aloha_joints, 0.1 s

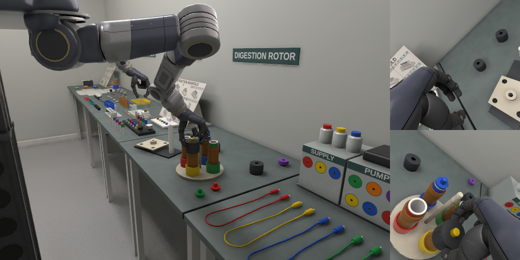R joints 25 93 -121 106 42 -64 107, 478 -86 921, 0 -1 -100, 100 -8 0, 50, tips 15 14 124, 24 79 125, 6 80 125, -10 40 66, -21 39 59. L joints 91 91 -94 106 85 -49 9, 453 379 1032, 0 0 -100, -99 15 0, 23, tips 15 -28 124, 24 -66 125, 6 -66 125, -10 -40 66, -22 -39 60. Torso joints 636. Base. Camera 27 -891 1245, 48 83 -29, 87 -50 -1
[1.580, 1.591, -1.648, 1.852, 1.476, -0.847, 0.154, 0.24, 0.015, -0.028, 0.124, 0.024, -0.066, 0.125, 0.006, -0.066, 0.125, -0.010, -0.040, 0.066, -0.022, -0.039, 0.060, 0.431, 1.621, -2.118, 1.843, 0.731, -1.116, 1.866, 0.52, 0.015, 0.014, 0.124, 0.024, 0.079, 0.125, 0.006, 0.080, 0.125, -0.010, 0.040, 0.066, -0.021, 0.039, 0.059, 0.636, 0.000, 0.000, 0.000]

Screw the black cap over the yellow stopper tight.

[1.580, 1.590, -1.650, 1.850, 1.475, -0.845, 0.153, 0.24, 0.015, -0.028, 0.124, 0.024, -0.065, 0.125, 0.006, -0.066, 0.125, -0.010, -0.040, 0.066, -0.021, -0.039, 0.060, 0.496, 1.640, -2.143, 1.866, 0.673, -0.962, 1.741, 0.45, 0.015, 0.018, 0.124, 0.024, 0.075, 0.125, 0.006, 0.076, 0.125, -0.010, 0.040, 0.067, -0.021, 0.039, 0.060, 0.637, 0.000, 0.000, 0.000]
